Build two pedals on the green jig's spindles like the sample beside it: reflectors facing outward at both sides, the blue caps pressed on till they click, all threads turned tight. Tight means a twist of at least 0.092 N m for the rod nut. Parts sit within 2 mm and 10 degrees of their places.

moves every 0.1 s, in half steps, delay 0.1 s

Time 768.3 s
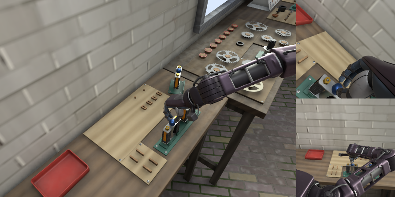C544 R522637365500600500422500562009t513527604i520549605m505549606r492534556l482533550e604571359

Rt500504500i499494500m500494500
Rt500504500
R501500496t500504500
R501506496t500505500
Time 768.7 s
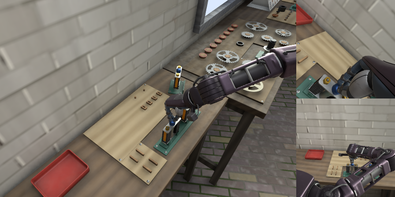C544 R522637365500600500422500562000t513533605i520543606m505542606r492534556l482533550e604571359

R501510498t500504499i500498499m500498499
R501512498t502517493i498491496m499492495r500500498l500500499
R501514498t502523489i497488495m499489494l501500498
R501516498t501516493i497490496m499491496r500500497
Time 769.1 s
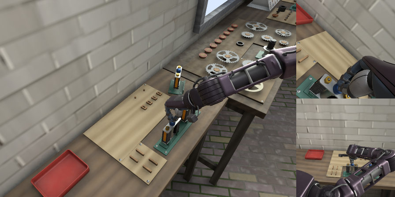C544 R522638365500600500422500562000t513536604i520541605m505540604r492534555l482533550e604572359

R500520500t501508497i497494498m500495499l501500498
R499524502t501503499i498497499m501499500r500500498l500500498
R499528502r500501499l500501499
R499532504
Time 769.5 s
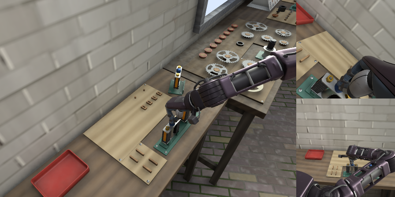C544 R522638364499600500422499562000t513536604i520539605m505536603r492534552l482533547e604573359

R497532505
R497532505r500500501l500500501
hold
hold
R497536505
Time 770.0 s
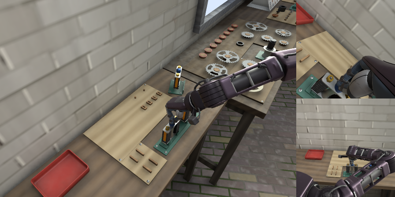C544 R522639364499600501422499562000t513536604i521539605m505536603r492534553l482534548e604573359

R497538505
hold
hold
R497542505
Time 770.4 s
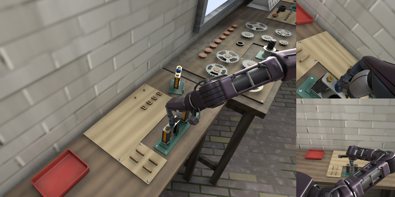C544 R522639364499600501422499562000t513536603i521539605m504536603r492534553l482534548e604573359

R497544505
hold
hold
R498520507t501503499i499499500m501504502
R498498507t500501500i499501500m501506502r500500501l500500501e504490499
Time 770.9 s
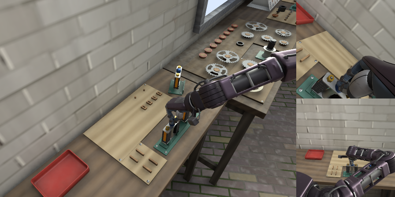C544 R522639364499600501422499562000t513535604i521539605m504536603r492534553l482534548e604574359

R499472504t500486501i500515501m501517502r500500502e510476498
R500448502t500471501i501532501m502532503l500499502e515464496
R506430492t499461501i500541500m501541502l500500501
R509426487t500466498i500536498m499533501r500499501l500500501
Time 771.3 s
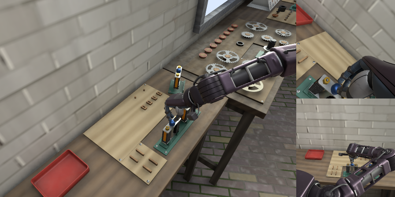C544 R522634365500600500422500562016t513524605i521552606m506552605r492534554l482533549e605570359

R514424484i498521497m499524499
R520428482i499509498
R534436473
R548444461e549470489
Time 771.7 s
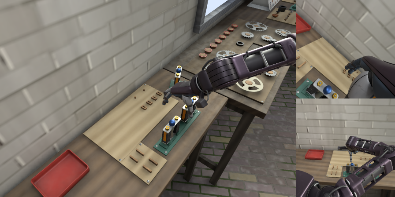C544 R525620363500600500422500562081t513491603i520589604m505588606r492533555l482533550e610562357

R559452450t500499500e557474487
R563462447e557482487
R561476449e557492489
R555490455
